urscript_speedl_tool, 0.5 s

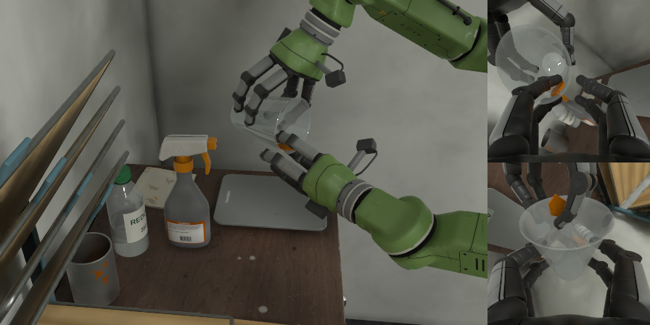R 29 397 764, -52 85 -10, -66 -48 -58, 65, tips 18 -41 146, 18 40 147, -18 36 146, -18 -37 146. L 58 448 725, -63 0 78, 47 80 37, 20, tips 19 18 147, 18 -18 146, -18 -18 146, -18 18 146. Camera 659, 0 54 84, 100 0 0

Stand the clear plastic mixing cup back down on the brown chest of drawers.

speedl(in_tool([0.000, 0.000, 0.000, 0.00, 0.00, 0.00]), a=5) # right
rq_move(153) # right
set_thumb([0.000, 0.000, 0.000]) # right
set_index([0.000, 0.000, 0.000]) # right
set_middle([0.000, 0.000, 0.000]) # right
set_ring([0.000, 0.000, 0.000]) # right
speedl(in_tool([0.007, -0.009, -0.011, -0.01, 0.01, 0.02]), a=5) # left
rq_move(214) # left
set_thumb([0.000, 0.000, 0.000]) # left
set_index([0.000, 0.000, 0.000]) # left
set_middle([0.000, 0.000, 0.000]) # left
set_ring([0.000, 0.000, 0.000]) # left
